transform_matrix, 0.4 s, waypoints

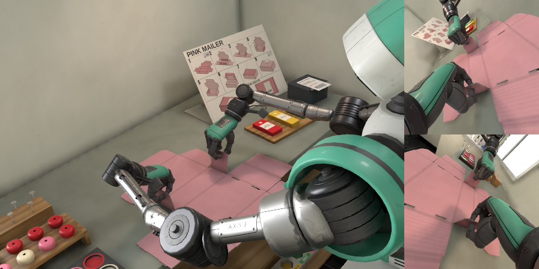R 606 -110 45, 2 18 -98, 17 97 18, 0, tips 17 35 106, 20 50 106, 6 45 63, -10 43 56, -22 41 51. L 607 122 43, 2 -17 -99, -17 97 -17, 0, tips 17 -36 106, 19 -50 107, 6 -45 62, -10 -43 56, -22 -41 51. Base. Camera -194 723 808, 62 -60 -50, -73 -68 -9
right matrix: -0.985 0.171 0.024 0.606 0.173 0.969 0.177 -0.110 0.007 0.179 -0.984 0.045; gripper: 0.000; thumb: 0.017 0.035 0.106; index: 0.020 0.050 0.106; middle: 0.006 0.045 0.063; ring: -0.010 0.043 0.056; little: -0.022 0.041 0.051
left matrix: -0.986 -0.167 0.025 0.607 -0.169 0.971 -0.171 0.122 0.005 -0.172 -0.985 0.043; gripper: 0.000; thumb: 0.017 -0.036 0.106; index: 0.019 -0.050 0.107; middle: 0.006 -0.045 0.062; ring: -0.010 -0.043 0.056; little: -0.022 -0.041 0.051
base: 0.000 0.000 0.000

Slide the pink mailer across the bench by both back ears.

right matrix: -0.985 0.173 0.024 0.602 0.174 0.969 0.176 -0.111 0.007 0.177 -0.984 0.045; thumb: 0.020 0.043 0.104; index: 0.022 0.042 0.100; little: -0.021 0.041 0.051
left matrix: -0.985 -0.169 0.025 0.603 -0.171 0.971 -0.169 0.122 0.004 -0.171 -0.985 0.043; thumb: 0.020 -0.045 0.103; index: 0.022 -0.041 0.100; little: -0.021 -0.041 0.051
